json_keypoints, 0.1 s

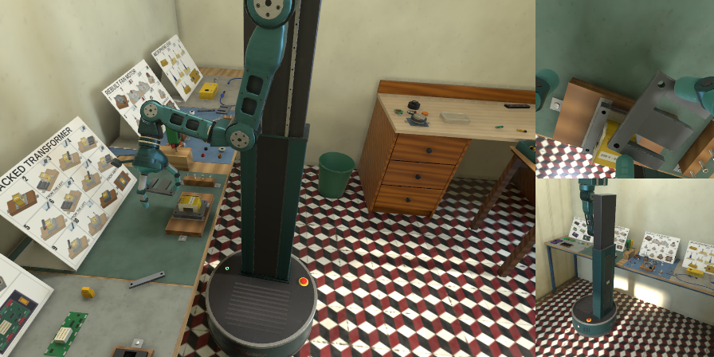R 150 -334 926, 0 -1 -100, -100 3 0, 105, tips 0 -69 152, 49 28 153, -49 28 152. Base. Camera 843 117 1573, -78 -11 -61, -17 98 4
{"arm": {"points": [150.5, -333.5, 1046.0, 212.4, -336.4, 925.8, 87.8, -332.2, 926.2], "thumb": [0.0, -69.2, 152.2], "index": [48.5, 28.0, 152.7], "middle": [-49.1, 28.3, 152.4]}, "base": [0.0, 0.0, 0.000]}

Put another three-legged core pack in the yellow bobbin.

{"arm": {"points": [187.9, -288.9, 1040.9, 242.4, -287.8, 920.7, 132.6, -291.7, 921.1], "thumb": [0.0, -69.1, 152.2], "index": [31.7, 18.1, 150.7], "middle": [-32.3, 18.4, 150.4]}}
